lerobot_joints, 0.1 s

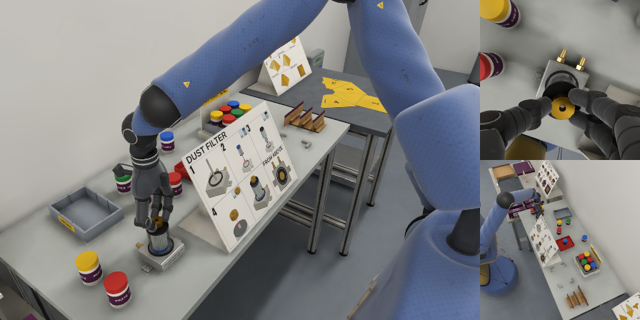R joints 147 -3 -133 105 -31 44 -98, 652 150 136, 0 0 -100, 47 -88 -1, 19, tips 0 -21 176, 15 20 177, -15 22 178. Torso joints 494. Base. Camera 46 486 774, 56 -60 -56, -73 -69 1
{"j1.pos": 146.7, "j2.pos": -3.0, "j3.pos": -132.9, "j4.pos": 105.4, "j5.pos": -31.0, "j6.pos": 44.2, "j7.pos": -97.8, "grip.pos": 13, "thumb_x.pos": 0.0, "thumb_y.pos": -20.9, "thumb_z.pos": 175.7, "index_x.pos": 15.2, "index_y.pos": 19.8, "index_z.pos": 177.1, "middle_x.pos": -15.2, "middle_y.pos": 22.2, "middle_z.pos": 177.7, "t1.pos": 494.0, "forward.pos": 0.0, "left.pos": 0.0, "turn_left.pos": 0.0}

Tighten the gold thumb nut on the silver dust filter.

{"j1.pos": 144.0, "j2.pos": -0.9, "j3.pos": -129.0, "j4.pos": 105.0, "j5.pos": -37.8, "j6.pos": 43.1, "j7.pos": -74.6, "grip.pos": 3, "thumb_x.pos": 0.0, "thumb_y.pos": -5.6, "thumb_z.pos": 169.9, "index_x.pos": 15.2, "index_y.pos": 9.4, "index_z.pos": 173.7, "middle_x.pos": -15.2, "middle_y.pos": 9.9, "middle_z.pos": 174.0, "t1.pos": 494.0, "forward.pos": 0.1, "left.pos": -0.1, "turn_left.pos": 0.0}
